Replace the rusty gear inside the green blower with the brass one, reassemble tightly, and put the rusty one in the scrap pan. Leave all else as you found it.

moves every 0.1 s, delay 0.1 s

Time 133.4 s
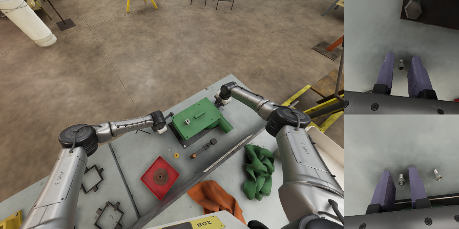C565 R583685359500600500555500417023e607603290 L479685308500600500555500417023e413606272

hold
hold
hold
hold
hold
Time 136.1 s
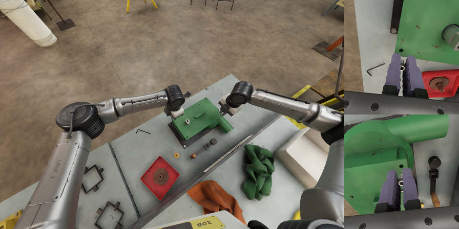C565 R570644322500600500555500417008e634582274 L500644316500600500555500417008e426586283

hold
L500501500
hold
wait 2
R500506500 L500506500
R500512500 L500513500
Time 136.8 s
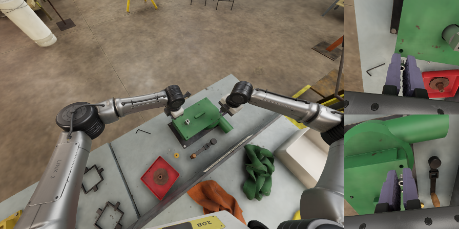C565 R570645322500600500555500417008e634582274 L500644316500600500555500417008e426586283

R500515500 L500516500
R500514500 L500514500
R500510500 L500509500
R500506500 L500505500
L500503500
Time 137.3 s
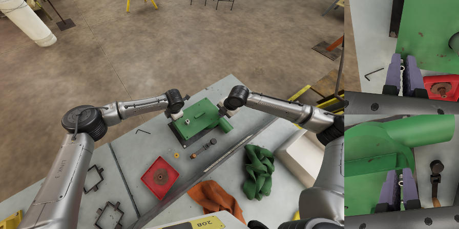C565 R570651322500600500555500417008e633584274 L500651316500600500555500417008e427590282

hold
L500500500
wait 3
R500501500 L500501500
R500502500 L500502500
R500503500 L500503500e501498501
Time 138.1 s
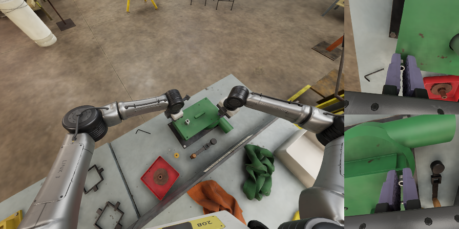C565 R570652322500600500555500417008e633585274 L500652317500600500555500417008e427590282

R500503500500500500510 L500503500500500500510
R500502500500500500505 L500502500500500500506
hold
hold
R501500501 L499500499
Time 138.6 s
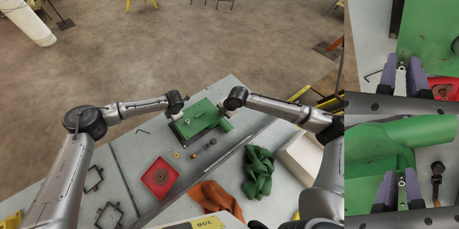C565 R570652322500600500555500417018e633585274 L500652316500600500555500417014e428590282

R506500504 L493499496
R510500508 L489499492
R507500509 L492500491
R499500507 L501500492
R491500501 L509500499
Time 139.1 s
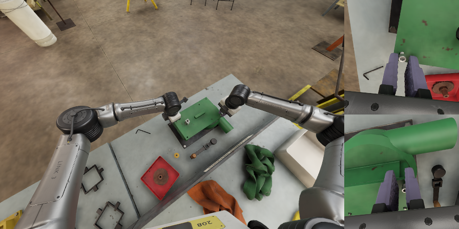C565 R573652324500600499556499417014e633585274 L497652314500600500556500417014e424590282

R485500496 L516500504
R479499493 L521500507
R480499492 L520500508
R489499490 L510500510
R500499490 L500500511
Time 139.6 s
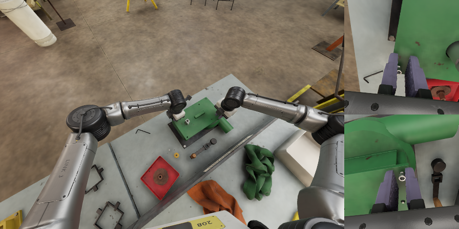C565 R567653321501600499555499417014e632586276 L503652318499600501556501417014e430590283

R510500496 L490500505
R515500503 L484500496
R520500507 L479500493
R519500508e505493496 L480500493
R511500510 L490500491e489494499
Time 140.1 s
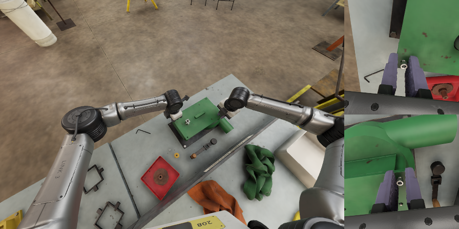C565 R571652322499600501556501417014e634585273 L498652316501600499555499417015e427591282

R500500511 L501500491e497496500
R490500505 L511500496
R484500496 L515500504
R479500493 L520500507
R480499492 L519500508
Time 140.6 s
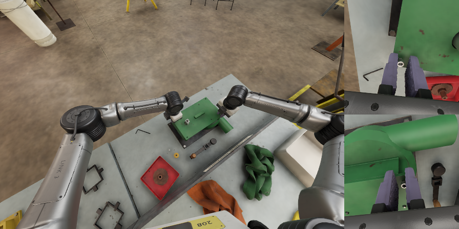C565 R570653323501600499556499417014e632585275 L500653316499600501556501417015e426590282

R490499490 L510499510
R500499489 L500499510
R510500495 L490499505
R515500503 L484500497
R520500507 L479500493
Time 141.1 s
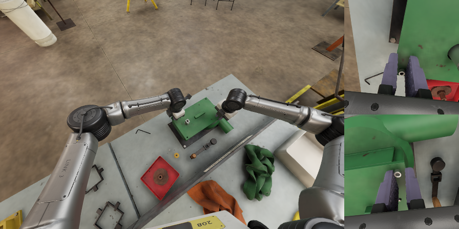C565 R568652320499600501556501417014e633585274 L502652318501600500555499417015e431590283

R520501509 L480500492
R511501510 L490500491
R500500511 L501500491
R490500505 L511500496
R485500496 L515500504
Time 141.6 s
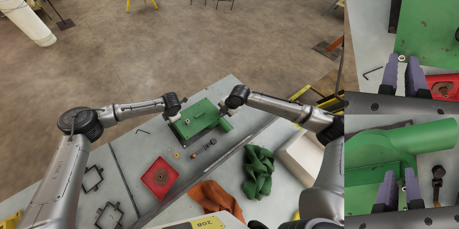C565 R573653324500600499555499417015e633585274 L497653314500600500556500417015e424591281

R480500493 L520500507
R480499492 L519500507e521498505
R488499489 L511500510
R497499488501500502500 L500500511
R509501495 L489500504
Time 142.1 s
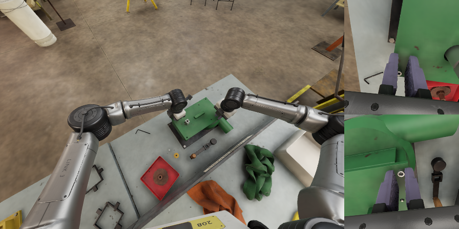C565 R567652319501600500556499417013e632586276 L503652319500600500556500417014e431590283

R515501503 L484500496
R520501507 L479500493
R520501508 L479501492
R513501511 L488501490
R502501512 L500501490
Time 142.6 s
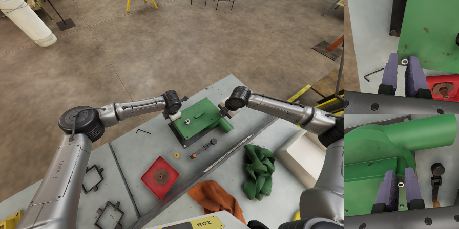C565 R572652323498600501556501417014e634585273 L497652315501600500555499417014e425590282

R491501505e492499510 L510500495
R485500496 L515500503
R479500493 L520500507
R479500492 L519500507
R484500492 L513500507
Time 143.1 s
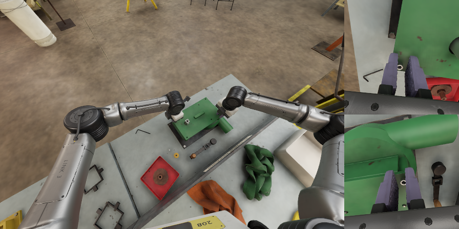C565 R569653322501600499555499417014e632585275 L501653317499600500556501417015e428590282

R493500493 L504500505
R504500500 L494500499
R512500506 L488500494
R510500506 L491500494
hold
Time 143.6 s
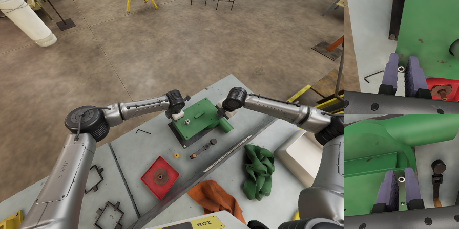C565 R570653322500600500555500417013e633585275 L500653317500600500555500417014e429591282

hold
hold
R500494500 L500493500
R500487500 L499486499500500500510e497490502
R500477500 L498480493500499500500e493486502
R501472502500500500510 L497480484500497500500
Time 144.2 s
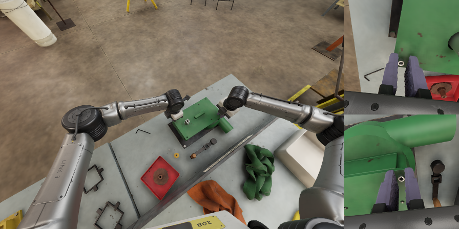C565 R570650322500600500555500417013e633584274 L500650316500600500555500417014e427589282

R505477507 L496488469500494500500
R512489515 L494499457500492500500
R520504524 L492510451499491500500
R526516532 L492517453499491500500
R528522536 L494524455499492500500
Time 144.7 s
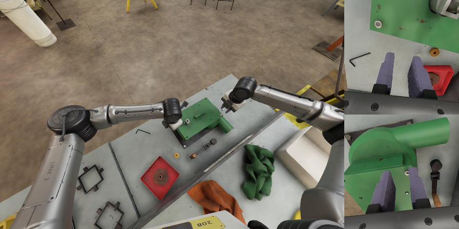C565 R575643328500600500555500417023e634581274 L497646299500600500564500423024e419588280

R528523536 L494528458500492500500e492519491
R527524534 L494531462500493500500
R524525530 L495531468500494500500
R516528521 L497533479
R508531510 L499532490499498500500
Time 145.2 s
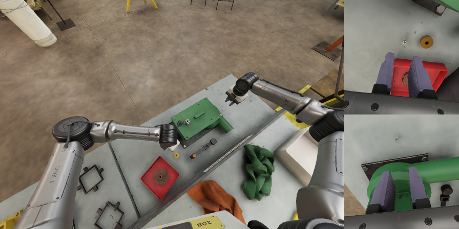C565 R588655345500600500555500417023e629586278 L494661279500600500574500433024e414599275

R503534504 L499526497
R500533501e491510506 L500517499500500500500
R499526500e493508504 L500508500
R500516500
R501509500
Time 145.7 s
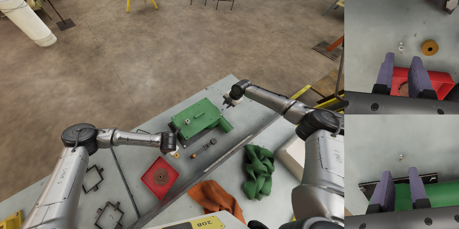C565 R590670348500600500555500417023e624592281 L494672276500600500575500434024e415606272

L500500500
hold
hold
R500507500 L500508500
R500516500 L500517500
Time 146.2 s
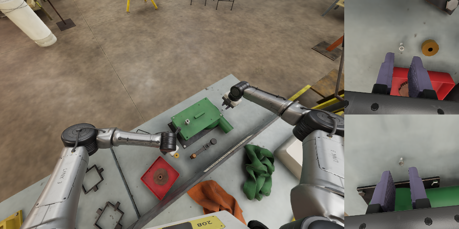C565 R590672348500600500555500417023e624593281 L494672276500600500575500434024e415606272

R499525499 L500525499
R499528499 L500528499
R499523500 L500523499e504509497
R500515500 L499515500
L500506501
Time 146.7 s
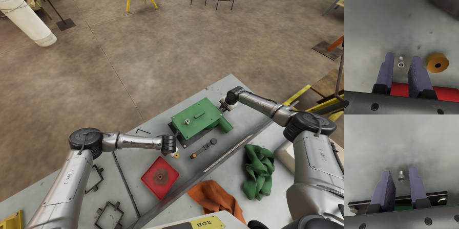C565 R590684348500600500555500417023e620599283 L494684275500600500575500434024e417612270

R500502500
hold
R500500500500500500476 L500500500500500500476
hold
hold
hold
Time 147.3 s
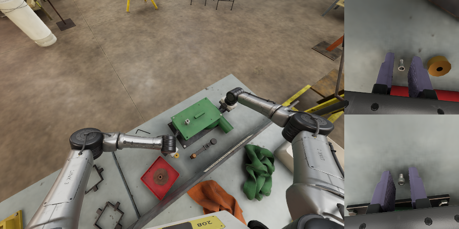C565 R590685348500600500555500417023e619600283 L494685276500600500575500434021e417612270

hold
hold
hold
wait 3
R500493500 L500494500
R500485500 L500486500
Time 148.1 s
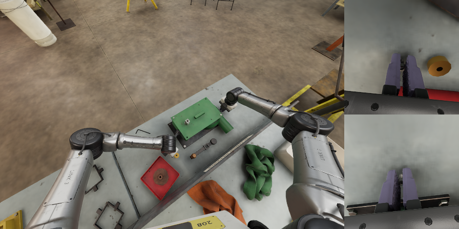C565 R590685348500600500555500417008e619600283 L494685276500600500575500434008e417612270

R500474501 L500475501
R500466501 L501467501
R501461501e512479497 L504461502500501500500
R499461500 L508458504500502500500
R492462500 L514455507500504500500
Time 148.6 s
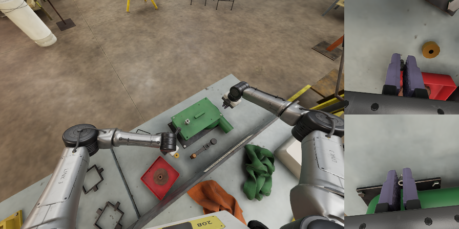C565 R590671348500600500555500417008e624593281 L495672276500600500575500433008e415606273

R483463501 L520454509500506500500e517473517
R470465502 L523454511500507500500
R460467503 L526457513500508500500
R454469503 L532470516499510500500
R453472503e481491519 L537485518500511500500
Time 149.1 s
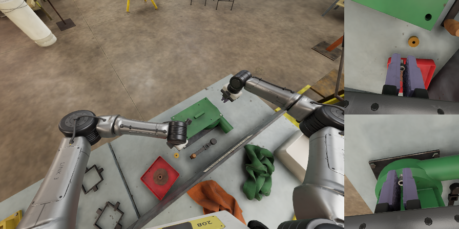C565 R579652349500600500555500417008e624586283 L505648281500600500567500426008e423593281

R451482502 L533496516500510500500
R451491502 L524500511500507500500
R458499501 L511501506500504500500
R471501502 L504501502
R486502501
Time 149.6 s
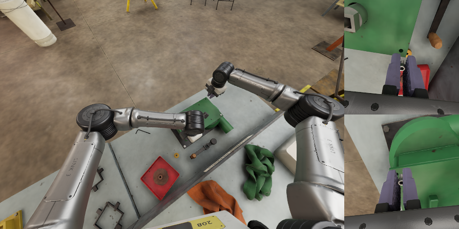C565 R555644350500600500555500417008e612585293 L519644288500600499555500417008e438590284

hold
hold
hold
R500506500 L499506500
R500512500 L499513500
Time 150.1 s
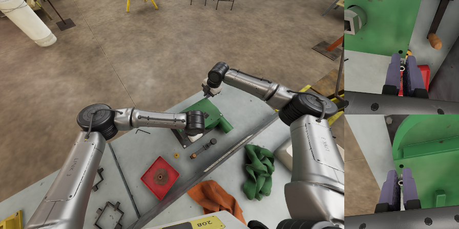C565 R551644350500600500555500417008e610585294 L519644288500600500555500417008e438590284

R500515500 L499516499
R500514500 L500513499
R500510500 L500509501
R500506500 L500506501
hold
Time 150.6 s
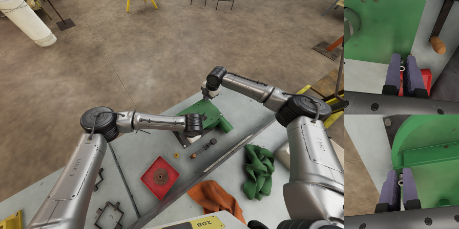C565 R551651350500600500555500417008e609588294 L519651288500600500555500417008e438594283

R500501500
L500500500
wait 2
R500501500 L500501500
R500502500 L500502500
R500503500 L500503500
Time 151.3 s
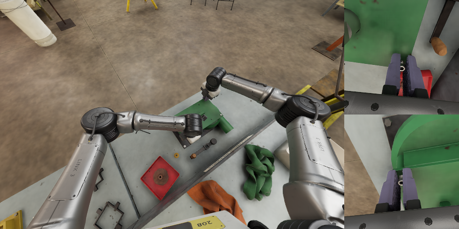C565 R551652350500600500555500417008e608589294 L519652288500600500555500417008e438594283

R500503500500500500510 L500503500501500500510
R500502501500500500506 L500502500500500500506
R501501500 L500502500500500500500
hold
R501500501 L499500500
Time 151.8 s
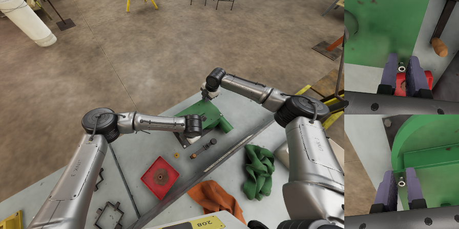C565 R551653350500600500555500417018e608589294 L519653288500600500555500417018e438595283

R506499505 L494499496
R511498508 L490498492
R507499509 L493499491e494497500
R499500507 L501500493
R490500501 L509500500
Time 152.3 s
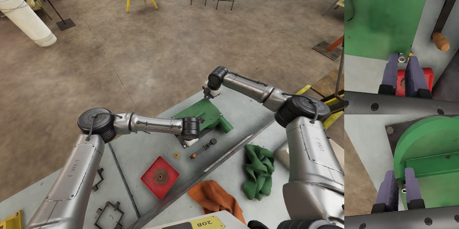C565 R554653353500600500555500417015e608589294 L516653285500600500555500417014e435594282

R485500496 L516500504
R479500492 L520500507
R480499491 L519500507
R488499489e503496499 L509499509
R499499489e509496496 L499499510
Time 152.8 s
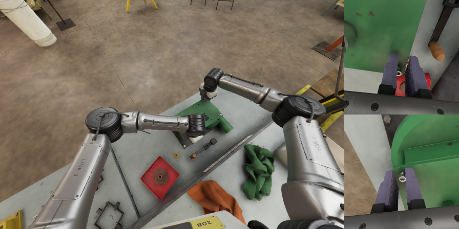C565 R548653349501600499555499417015e607590295 L522653289499600501555501417015e441594283

R510499495 L490499505
R516501504 L485500497
R520501508 L480500494
R520501509 L482500493
R511501511 L491500491
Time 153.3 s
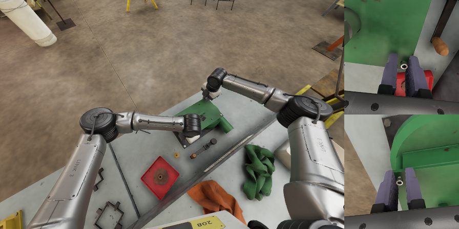C565 R552652350499600501556501417015e610588294 L517652288501600499555499416015e437594283

R500501511 L501500490
R490500504 L511500496
R485500496 L515500504
R480500492 L520500507
R480500491 L519500507
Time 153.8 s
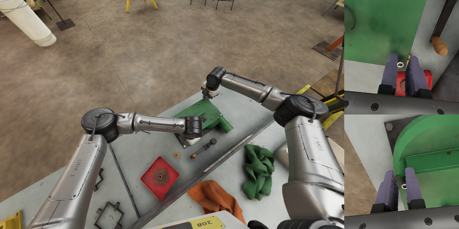C565 R551653351501600499555499417015e607589295 L519653287499600501556501417015e438595283

R488499489 L510499509e508497501
R499499489 L499499510e499495501
R510500495 L489499505
R516501504 L485501496
R520501508 L480501494
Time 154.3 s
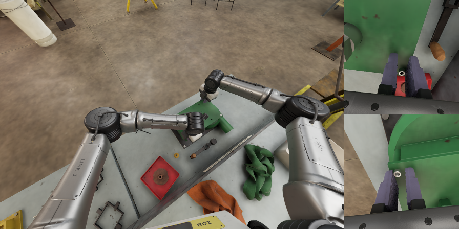C565 R549653348499600501556501417015e608589294 L520653290501600499555499417015e440594283

R520501509 L481501493
R511500511 L491500491
R501500511 L501500490
R490500505 L511500496
R485500496 L515501504
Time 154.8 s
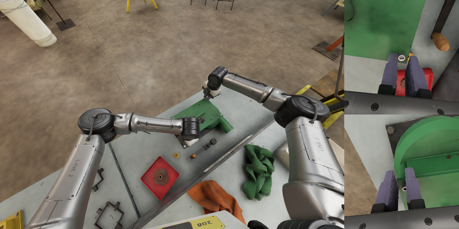C565 R554653353500600499555499417015e608589294 L516653285500600500556500417015e435595282

R479500492 L520500507
R480499491 L519500507
R487499488 L511500510
R497500487e508498496 L500499510
R509501494e510497495 L489500504
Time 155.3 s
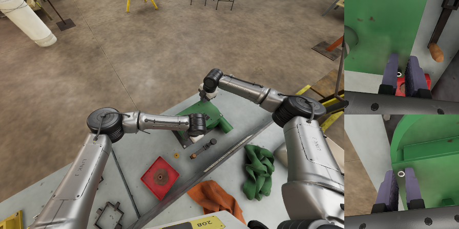C565 R548653348500600500555500417014e607590295 L522653290499600500555500417014e442595283

R516500504e508497496 L484500496
R521501508e507496497 L480500493
R521501509e505497498 L481501493
R513501512 L490501491
R503501512 L499501489
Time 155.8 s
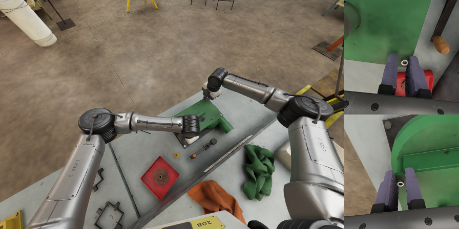C565 R554652351499600501556501417015e610588294 L516653287501600500555499417015e435595282

R490501505 L509500495
R484500496 L515500503
R479500492 L520500506e518498502
R478500491 L520500507e519497502
R485500492 L514500507
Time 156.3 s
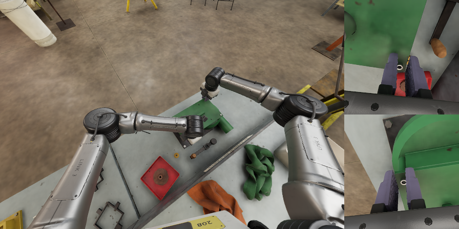C565 R550653350501600499555499417015e607589295 L520653288499600501556501417015e439595283

R494500493 L505500505
R503500499 L494500499
R511500505 L488500495
R510500506 L491500495
R505500503
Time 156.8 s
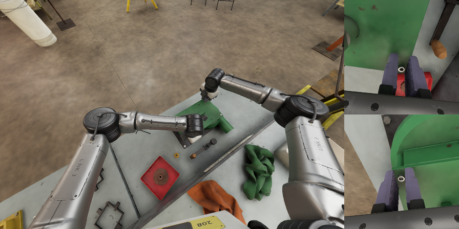C565 R551653350500600500555500417014e608589294 L519653288500600500555500417014e439594283

hold
hold
L500492500
L498483500500498500536
L491475503500490500500
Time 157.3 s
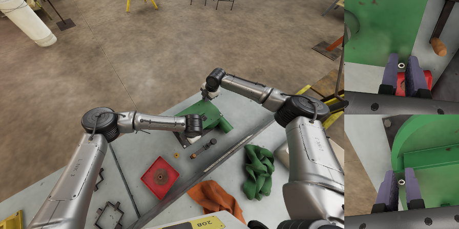C565 R551653350500600500555500417014e608589294 L519651288500600500555500417014e438594283

L480474505500480500500
L468479508500468500500
L459489510500458500500e461498493
L455505512500454500500e458507488
L455519512500454500500e460515484
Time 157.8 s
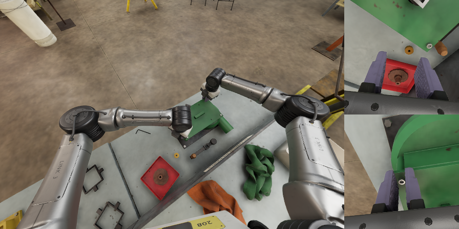C565 R551653350500600500555500417014e608589294 L504641292500600500589500455048e426590282

L456530511499454500500e463520481
L456534511499454500500
L456535511500455500500
L457535511500455501500
L457535511500455501500
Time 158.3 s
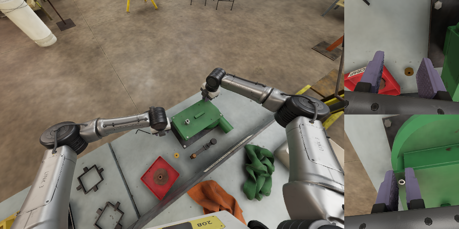C565 R551653350500600500555500417014e608589294 L481657297500600500594500535050e406600271

L458535512500455500500e476518476
L459533511501458500500e479515477
L462530510501462500500e483514479
L473522507500472500500e489510485
L483514504500482500500
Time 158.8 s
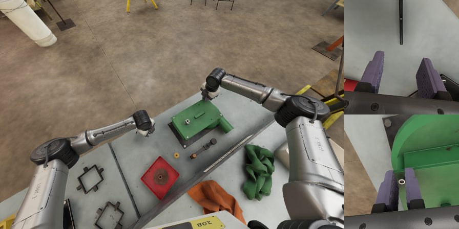C565 R551653350500600500555500417014e608589294 L460674303500600500545500589050e395609259

L493506502500491500500
hold
hold
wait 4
L501499500
hold
